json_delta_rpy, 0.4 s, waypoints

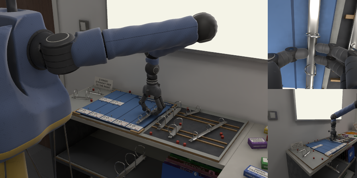R 666 -277 814, 0 0 -100, 0 -100 0, 13, tips 0 -20 159, 15 15 160, -15 15 160. Base. Camera -735 -1113 1599, 77 52 -36, 56 -83 -1

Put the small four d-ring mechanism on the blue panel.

{"arm": {"position": {"x": 0.2, "y": -0.1, "z": -10.9}, "rotation": {"roll": 0.0, "pitch": -0.1, "yaw": 0.0}, "grip": 0.00, "thumb": {"thumb_x": 0.0, "thumb_y": 2.9, "thumb_z": -1.4}, "index": {"index_x": 0.0, "index_y": -2.1, "index_z": -1.2}, "middle": {"middle_x": 0.0, "middle_y": -2.1, "middle_z": -1.2}}, "base": {"forward": -0.1, "left": 0.0, "turn_left": 0.0}}
